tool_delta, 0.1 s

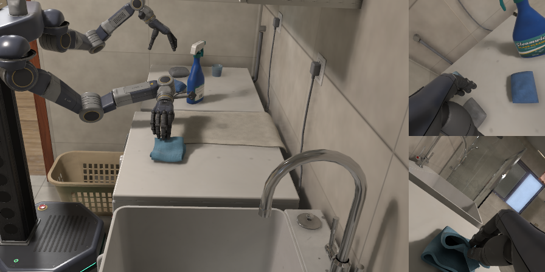R -97 685 1265, 1 82 -58, 2 -58 -82, 1, tips 15 37 126, 21 54 127, 4 53 127, -13 47 122, -28 49 109. L -176 566 1937, 0 100 0, -100 0 -4, 96, tips 15 12 123, 21 -106 124, 4 -106 125, -13 -107 122, -28 -104 102. Camera 744, 2 47 88, 100 -5 0

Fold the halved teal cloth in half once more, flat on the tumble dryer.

R499507499504500501499t500514496i499493498m501493496r500501500l500500500 L500500500500500500500
